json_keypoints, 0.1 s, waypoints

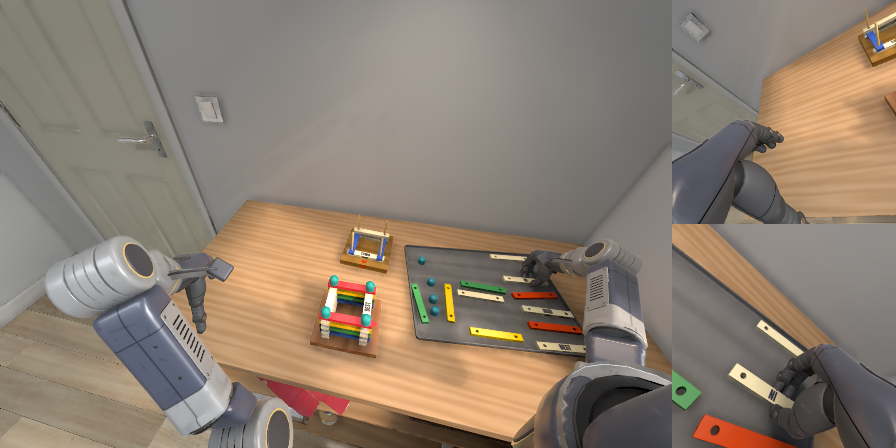R 440 -694 19, -1 0 -100, 93 -36 -1, 13, tips 15 33 124, 24 61 125, 6 60 125, -10 40 60, -21 40 55. L 456 143 204, 0 0 -100, -99 12 0, 96, tips 15 12 123, 21 -106 124, 4 -106 125, -13 -107 122, -28 -104 102. Base. Camera 115 -23 626, 75 -19 -64, -24 -97 0
{"right": {"points": [441.1, -694.1, 138.7, 425.1, -688.3, 18.8, 455.6, -700.1, 18.6], "thumb": [15.1, 32.8, 124.4], "index": [24.1, 60.5, 125.4], "middle": [6.2, 60.5, 125.3], "ring": [-9.7, 40.1, 60.3], "little": [-21.2, 39.9, 55.0]}, "left": {"points": [455.7, 142.4, 323.7, 398.1, 149.7, 203.7, 513.3, 135.9, 203.7], "thumb": [15.1, 12.0, 123.1], "index": [21.1, -105.7, 124.2], "middle": [4.0, -106.2, 125.3], "ring": [-12.5, -106.9, 121.5], "little": [-28.1, -104.4, 102.2]}, "base": [0.0, 0.0, 0.000]}

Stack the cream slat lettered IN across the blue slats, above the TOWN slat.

{"right": {"points": [441.0, -694.1, 137.6, 430.6, -690.4, 17.6, 449.8, -697.8, 17.5], "thumb": [17.1, 53.6, 117.0], "index": [22.5, 50.9, 122.3], "middle": [5.7, 50.7, 121.3], "ring": [-9.8, 40.1, 59.0], "little": [-20.9, 39.9, 54.2]}, "left": {"points": [455.8, 142.5, 323.4, 398.2, 149.8, 203.5, 513.4, 136.0, 203.4]}, "base": [-0.4, -0.5, 0.000]}
